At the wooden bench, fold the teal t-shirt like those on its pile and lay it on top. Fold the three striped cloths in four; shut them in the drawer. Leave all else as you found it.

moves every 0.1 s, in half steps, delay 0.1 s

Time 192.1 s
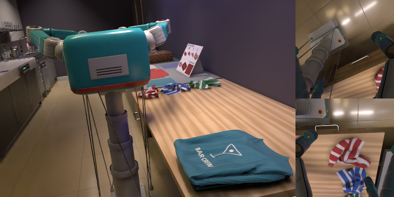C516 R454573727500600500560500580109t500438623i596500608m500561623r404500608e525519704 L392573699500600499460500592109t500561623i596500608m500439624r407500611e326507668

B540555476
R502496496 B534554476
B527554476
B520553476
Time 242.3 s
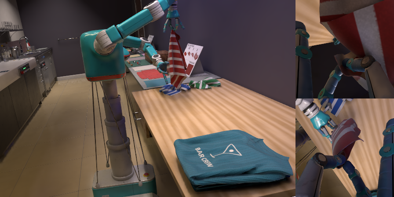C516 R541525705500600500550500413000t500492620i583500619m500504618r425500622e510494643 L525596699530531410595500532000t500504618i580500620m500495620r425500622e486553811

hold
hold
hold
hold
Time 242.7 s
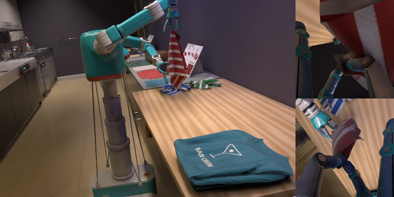C516 R541525705500600500550500413000t500492620i583500619m500504618r425500622e510494643 L525597699530531410595500532000t500504618i580500620m500495620r425500622e486553811

hold
hold
hold
hold
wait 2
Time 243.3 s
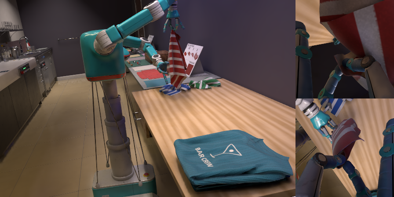C516 R541525705500600500550500413000t500492620i583500619m500504618r425500622e510494643 L525597699530531410595500532000t500504618i580500620m500495620r425500622e486553811

hold
R500498491502506501500 L496492512502500501500
R500500482504512502500 L494486524506502501500
R502500471508520502500 L493480535510502503500
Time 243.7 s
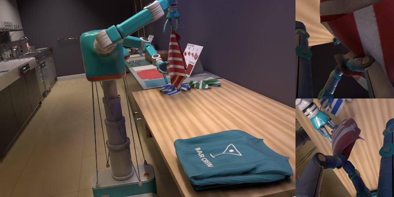C516 R541525705500600500550500413000t500492620i583500619m500504618r425500622e510494642 L525596700530531410595500532000t500504618i580500620m500495620r425500622e486552812

R502502467510524503500 L490476540512504504500
R504504462511528506500 L491474543512504504500
R504504462511530506500 L493472544513504505500
R504504462511530506500 L492468541513504505500
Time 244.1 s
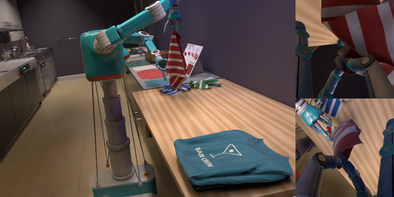C516 R542526699498600506536507407000t500492620i583500619m500504618r425500622e512496632 L524592708527538412596500530000t500504618i580500620m500495620r425500622e485539817

R502504462511530506500 L493466535513504505500
R503506463511530506500 L495466527513504505500
R503506463511528506500 L498466521513504505500
R503506463511528508500 L500466513515504506500
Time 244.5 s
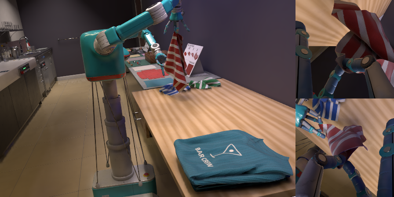C516 R544528691496599515513516402000t500492620i583500619m500504618r425500622e512498620 L523586716523548415596501527000t500504618i580500620m500495620r425500622e484523819

R503506465511528510500 L501464507518502505500
R503510465510528512500 L502460505520502504500
R503510465511528513500 L503456506520504504500
R503510465511528513500 L504454505520502504500
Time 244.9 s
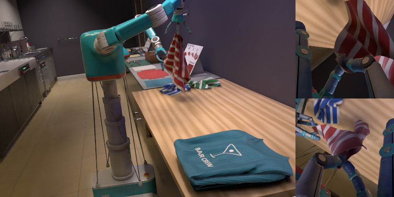C516 R545530683494597525488524404000t500492620i583500619m500504618r425500622e512501610 L523578719519560422597501525000t500504618i581500620m500495620r425500622e484505814

R500510466511528513500 L507454504522502505500
R499512468510528512500 L507454504522502505500
R499512468510528512500m500473475 L507454504520502506500
R499514468510526515500 L509452505520502506500
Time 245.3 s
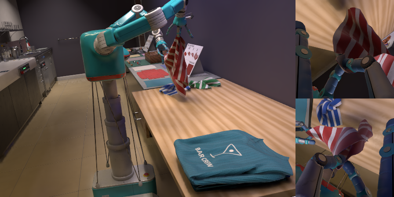C516 R546533677491594534468530410000t500492620i583500619m500504618r425500622e510505600 L525570721516571431597501524000t500503618i581500620m500495620r425500622e482487805

R501514469511526513500 L510454503520504504500
R500514470511528513500 L509456500520504504500
R498514470510528512500 L509458500520502504500
R500514470510526515500e479512462 L507458499520502504500
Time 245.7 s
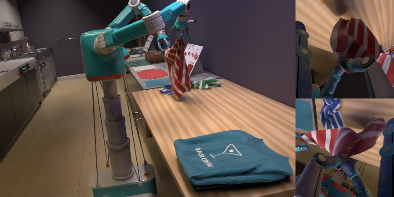C516 R546537670490590543447532421000t500492620i583500619m500504618r425500622e507509591 L527561722512581442598501522000t500503618i581500620m500495620r425500622e479476796

R500516470511524517500e483512468 L507460499519502503500
R502518471510522519500 L509464496519502503500
R501518473512522520500m500473476 L510466489519502503500
R501516473512522520500 L510464485517502502500
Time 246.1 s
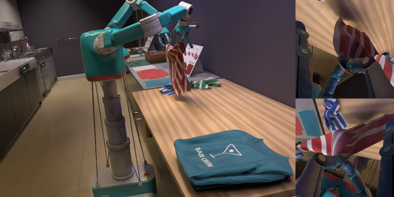C516 R547541664489585552430530436000t500492620i583500619m500504617r425500622e503512584 L529553722509589455598501521000t500503618i581500620m500495620r425500622e476469787

R499518472512522520500 L511464483517502502500
R500518475512522520500 L511466479517502502500
R500520475512522520500 L513468475517502502500
R501522476512522520500 L512468473517502502500
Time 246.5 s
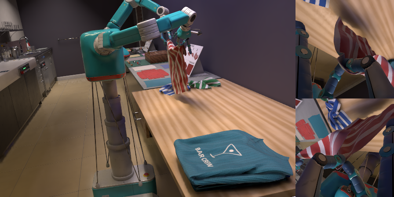C516 R547545658486576563414522453000t500492620i583500619m500504617r425500622e499516578 L532545719506595468598501520000t500503618i581500620m500495620r425500622e476466777

R500522475512520520500 L513470471517502502500
R500520479510520519500 L512472473517502502500
R500518482509518516500 L511476474515502501500e504502446
R499512486508512511500 L508482481511502501500
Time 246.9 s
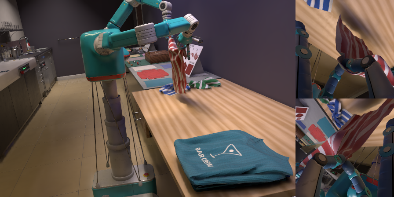C516 R548550653485568572406512469000t500492621i583500619m500503617r425500622e496520573 L535539713503598481598500519000t500503618i581500620m500495620r425500622e477466765

R498508490505508507500 L505486487506500501500
R497502496503504504500
hold
hold
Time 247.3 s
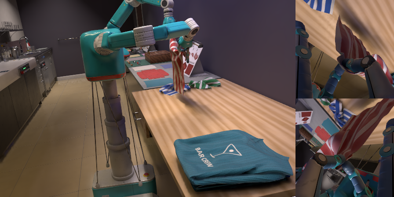C516 R548553651486564575403507476000t500492621i583500619m500503617r425500622e494522571 L537537710502599486598500518000t500503618i581500620m500495620r425500622e478466759

hold
hold
hold
hold
